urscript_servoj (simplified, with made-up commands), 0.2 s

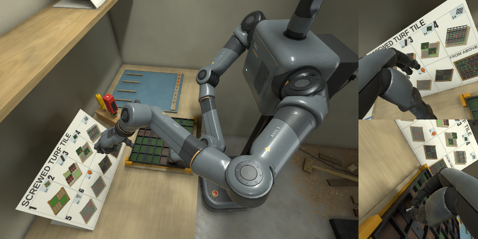R joints 47 -3 -91 75 1 -95 90, 447 153 933, 16 -29 -94, 99 6 15, 0, tips 16 37 124, 24 57 125, 6 44 71, -13 40 63. L joints 61 61 -68 102 46 -63 70, 670 188 1120, 1 -2 -100, -100 -10 -1, 94, tips 17 8 123, 29 -101 125, 6 -103 125, -13 -40 67. Torso joints 827. Base. Camera 448 561 1726, -3 -63 -77, -100 5 0
right: servoj([0.8141, -0.0513, -1.5831, 1.3110, 0.0149, -1.6560, 1.5747])
right: rq_move(255)
right: set_thumb([0.016, 0.037, 0.124])
right: set_index([0.024, 0.057, 0.125])
right: set_middle([0.006, 0.044, 0.071])
right: set_ring([-0.013, 0.040, 0.063])
left: servoj([1.0618, 1.0625, -1.1893, 1.7753, 0.7955, -1.1013, 1.2172])
left: rq_move(6)
left: set_thumb([0.017, 0.008, 0.123])
left: set_index([0.029, -0.101, 0.125])
left: set_middle([0.006, -0.103, 0.125])
left: set_ring([-0.013, -0.040, 0.067])
set_torso([0.827])
set_base([0.000, 0.000, 0.0000])

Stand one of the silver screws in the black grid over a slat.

right: servoj([0.8413, -0.0270, -1.6079, 1.3306, 0.0518, -1.6323, 1.6185])
right: set_thumb([0.017, 0.040, 0.123])
right: set_index([0.024, 0.054, 0.124])
right: set_middle([0.006, 0.044, 0.072])
right: set_ring([-0.013, 0.040, 0.064])
left: servoj([1.0633, 1.0611, -1.1895, 1.7738, 0.7962, -1.1023, 1.2167])
left: rq_move(5)
left: set_ring([-0.013, -0.041, 0.067])
set_base([0.000, 0.000, 0.0003])
